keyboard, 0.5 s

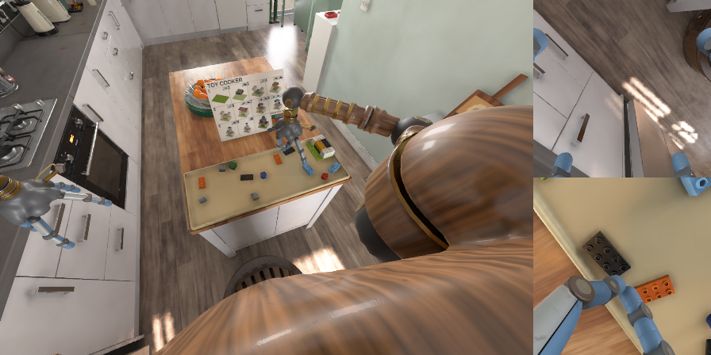R 100 703 619, 0 100 0, -80 -1 -60, 0, tips 0 -8 179, 141 0 162, 0 9 179, -140 0 163. L -683 602 216, 0 100 0, 91 0 42, 195, tips 0 110 179, 110 0 179, 0 -110 179, -110 0 179. Camera 765, 0 85 52, 100 0 0

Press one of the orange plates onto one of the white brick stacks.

R> d20 r1 w17 e6 ring -1 0 -2
